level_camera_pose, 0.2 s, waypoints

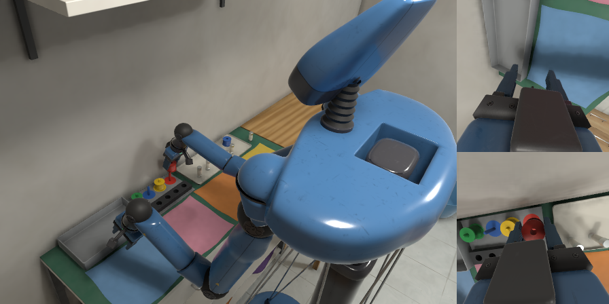R -186 1013 1239, -29 93 23, 61 -1 79, 44. L -285 979 791, -35 89 28, 70 45 -55, 60. Base. Camera 1113, 4 60 80, 100 -7 0
R453753560471593523561499579044 L429745448465589528570545445060 B500500500

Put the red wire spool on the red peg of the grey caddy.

R452755558471593523561499579038
